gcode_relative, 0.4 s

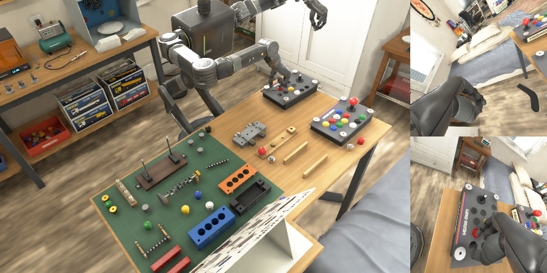R 446 81 876, -12 -20 -97, 48 84 -23, 18, tips 15 23 125, 15 68 125, 6 43 74, -10 41 66, -21 39 60. L 368 462 993, 1 0 -100, -95 -30 0, 0, tips 12 -44 121, 24 -47 125, 7 -54 126, -10 -42 61, -22 -40 55. Base. Camera 1192 -866 1735, -59 40 -70, 63 77 -10

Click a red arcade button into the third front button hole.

T1 G91 G1 X-0.3 Y-0.4 Z3.9 A0.0 B0.0 C0.0 S22.7
T1 M100 (thumb) -0.2 -1.1 0.0
T1 M100 (index) -0.3 5.9 0.8
T2 G91 G1 X-0.4 Y0.0 Z0.2 A0.0 B0.0 C0.0 S0.4
